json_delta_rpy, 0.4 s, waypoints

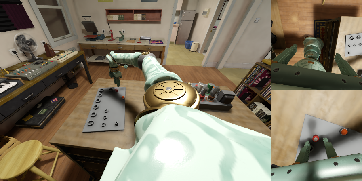R 420 -648 89, -1 0 -100, -80 60 1, 39. L 409 13 375, 0 0 -100, 0 -100 0, 110. Base. Head -72 39. Camera 75 -73 544, 24 -74 -63, -95 -31 0

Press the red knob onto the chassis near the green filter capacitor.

{"right": {"position": {"x": 10.6, "y": 4.7, "z": -26.9}, "rotation": {"roll": 0.0, "pitch": -0.4, "yaw": -0.6}}, "left": {"position": {"x": -0.2, "y": 0.0, "z": -0.1}}, "base": {"forward": 0.0, "left": -0.1, "turn_left": 0.0}}
